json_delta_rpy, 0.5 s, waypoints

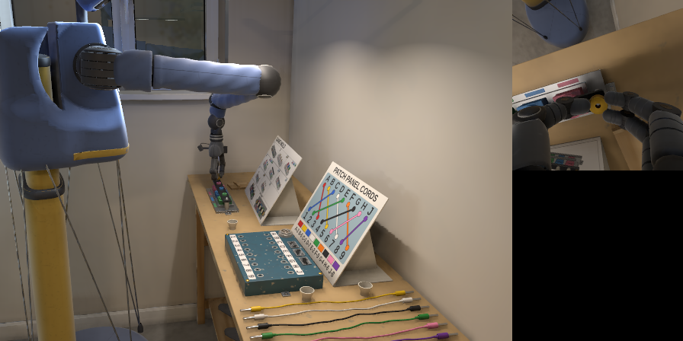R 607 60 922, 0 -1 -100, 57 82 -1, 19, tips 0 -22 158, 15 19 159, -15 19 159. Base. Camera -225 -1920 1566, 45 85 -27, 89 -46 2

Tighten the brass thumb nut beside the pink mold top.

{"arm": {"position": {"x": 0.3, "y": 2.1, "z": -1.2}, "rotation": {"roll": 0.1, "pitch": -0.2, "yaw": -22.9}, "grip": 0.14, "thumb": {"thumb_x": 0.0, "thumb_y": -1.6, "thumb_z": -0.1}, "index": {"index_x": 0.0, "index_y": 1.5, "index_z": 0.0}, "middle": {"middle_x": 0.0, "middle_y": 1.3, "middle_z": 0.6}}}
